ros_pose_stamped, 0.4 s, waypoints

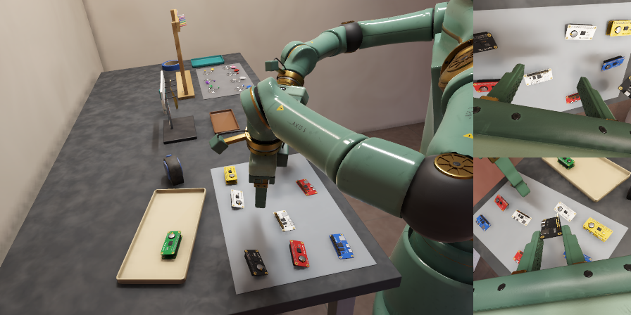R 494 214 137, 8 77 -63, 100 -10 1, 29. L 447 380 105, 18 -20 -96, 32 -91 25, 79. Camera 197 895 537, 43 -73 -53, -89 -45 -9
right_pose: {position: {x: 0.4940, y: 0.2141, z: 0.1370}, orientation: {x: -0.667, y: -0.608, z: -0.322, w: 0.287}}
right_gripper: {position: 0.0287}
left_pose: {position: {x: 0.4465, y: 0.3804, z: 0.1051}, orientation: {x: 0.975, y: 0.174, z: 0.073, w: 0.113}}
left_gripper: {position: 0.0787}

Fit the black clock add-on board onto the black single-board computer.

right_pose: {position: {x: 0.4939, y: 0.2138, z: 0.1369}, orientation: {x: -0.667, y: -0.608, z: -0.323, w: 0.286}}
right_gripper: {position: 0.0190}
left_pose: {position: {x: 0.4053, y: 0.4746, z: 0.0649}, orientation: {x: 0.927, y: 0.339, z: 0.152, w: -0.049}}
